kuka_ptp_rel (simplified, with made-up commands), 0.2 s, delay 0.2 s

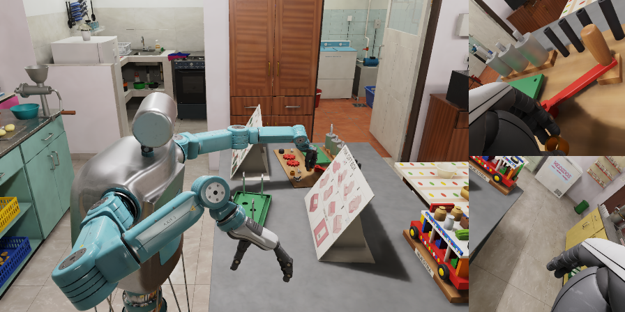R joints 129 70 -90 112 85 -84 43, 493 -330 283, 0 0 -100, 100 0 0, 96, tips 15 -12 123, 21 106 124, 4 106 125. L joints 91 55 -80 35 57 -62 52, 582 682 67, 0 0 -100, -43 -90 0, 17, tips 16 -32 124, 24 -63 125, 7 -64 125. Torso joints 264. Base. Camera 582 -984 854, -20 89 -41, 98 22 -1

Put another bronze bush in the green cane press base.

L: PTP_REL {A1 0.01, A2 0.02, A3 -0.01, A4 0.05, A5 -0.01, A6 -0.02, A7 0.03}
L: GRIP(2.1)
L: SET_middle({middle_x -0.9, middle_y 1.2, middle_z -0.5})
